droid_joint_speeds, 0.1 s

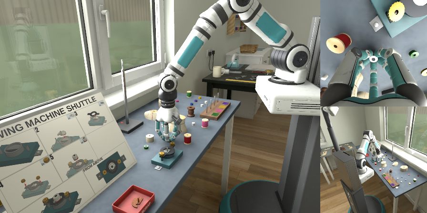R joints -22 43 100 0 37 41, 562 207 24, 0 0 -100, 95 -33 0, 17, tips 0 -17 146, 15 -5 146, 9 13 146, -10 14 146, -16 -5 147. Torso joints 637. Base. Camera 403 1086 506, 20 -91 -35, -98 -20 -3

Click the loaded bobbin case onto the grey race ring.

[0.00, -0.13, 0.03, 0.00, 0.10, 0.00, 0.98, 0.000, 0.000, 0.000, 0.000, 0.000, 0.000, 0.000, 0.000, 0.000, 0.000, 0.000, 0.000, 0.000, 0.000, 0.000, 0.000, 0.000, 0.000, 0.00]
